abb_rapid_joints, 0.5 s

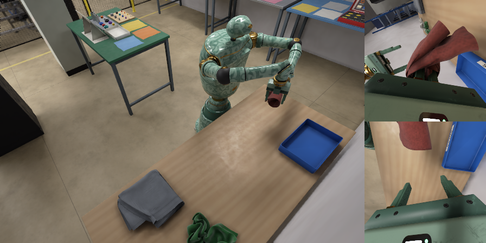R joints 128 33 -104 82 150 -114 -23, 540 -187 1146, 4 2 -100, 95 31 5, 76. L joints 99 34 -103 107 150 -2 173, 509 -67 1073, 25 -94 -22, 50 32 -81, 5. Torso joints 305. Base. Camera 845 -1130 1975, -52 42 -75, 68 73 -6
T_ROB_R: MoveAbsJ [127.6,32.6,-103.9,82.5,150.2,-113.8,-22.9], vmax, fine, tool0;
T_ROB_R: g_MoveTo 75.8;
T_ROB_L: MoveAbsJ [99.4,33.5,-102.9,106.8,150.1,-2.1,173.5], vmax, fine, tool0;
T_ROB_L: g_MoveTo 4.7;
Set_torso [305.4];
Set_base [0.0,0.0,0.0];

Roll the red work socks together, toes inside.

T_ROB_R: MoveAbsJ [126.5,45.3,-98.4,108.6,134.2,-95.1,-13.4], vmax, fine, tool0;
T_ROB_R: g_MoveTo 90.6;
T_ROB_L: MoveAbsJ [99.4,33.5,-103.0,106.9,150.2,-2.1,173.6], vmax, fine, tool0;
T_ROB_L: g_MoveTo 0.2;
Set_base [0.0,0.2,0.0];
